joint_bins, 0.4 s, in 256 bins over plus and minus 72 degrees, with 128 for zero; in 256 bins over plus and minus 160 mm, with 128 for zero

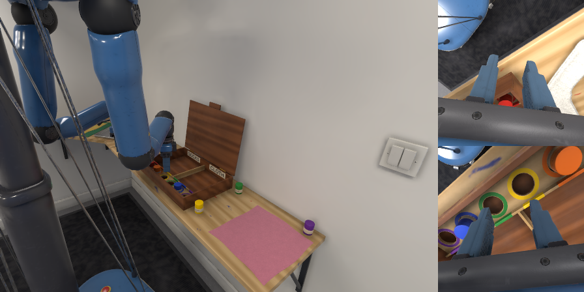R joints -35 3 94 1 -97 72, 390 3 98, 0 1 -100, 61 80 1, 49. L joints 11 -15 118 0 -103 -68, 333 264 126, 0 0 -100, 84 55 0, 34. Torso joints 827. Base. Camera -229 -744 627, 74 54 -40, 61 -79 5

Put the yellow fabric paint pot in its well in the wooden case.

156 108 150 128 127 135 145 128 128 128 128 128 128 93 128 128 128 128
